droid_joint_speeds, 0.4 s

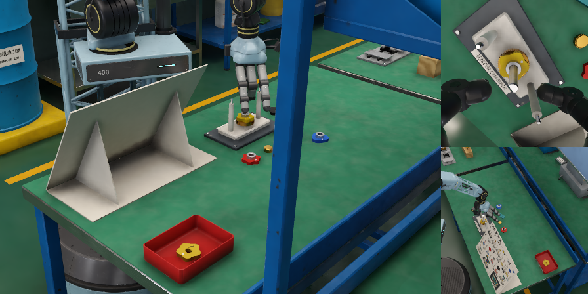R joints -19 18 20 125 -8 37 56, 459 311 976, 0 2 -100, 98 -18 0, 51, tips 0 -38 160, 30 122 159, 0 36 162, -30 122 158. Torso joints 484. Base. Camera 1905 -309 1640, -83 31 -47, 34 94 2

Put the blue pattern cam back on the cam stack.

[-0.19, 0.23, -0.03, -0.44, -0.09, 0.23, 0.15, 0.67, 0.000, 0.000, 0.000, 0.000, 0.000, 0.000, 0.000, -0.003, -0.001, 0.000, 0.003, -0.001, 0.000, 0.000, 0.000, 0.000]
